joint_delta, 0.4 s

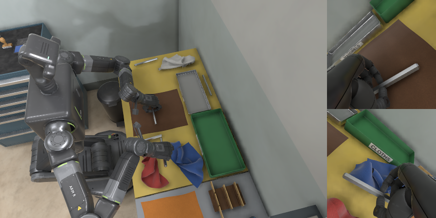R joints 79 76 -73 133 -125 73 -118, 430 -284 82, 0 0 -100, 100 -2 0, 1, tips 18 34 106, 18 57 108, 7 45 63, -10 43 56, -22 42 51. L joints 60 17 -70 118 23 -105 75, 432 -5 11, 0 0 -100, -100 3 0, 2, tips 18 -34 106, 19 -57 108, 6 -45 63, -10 -43 56, -22 -42 51. Torso joints 214. Base. Camera 407 -621 1037, 7 51 -86, 97 -23 -6

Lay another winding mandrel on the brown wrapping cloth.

R500500500500500500500499t500505497i501494497m500500500r500500500l500500500 L489502492495487508505498t500495498i501506497m500500500r500500500l501500500 B500500500
